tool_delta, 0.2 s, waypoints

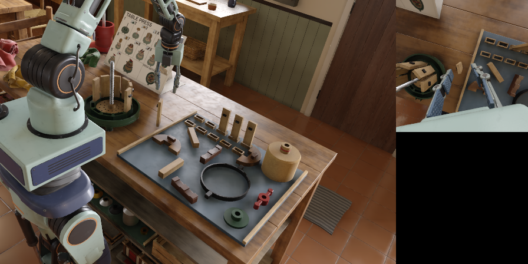R -29 639 1224, 1 98 19, 99 1 -12, 55. Base. Camera 830, 8 56 82, 99 -15 0

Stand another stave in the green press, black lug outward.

R501477501488496566500 B499500500
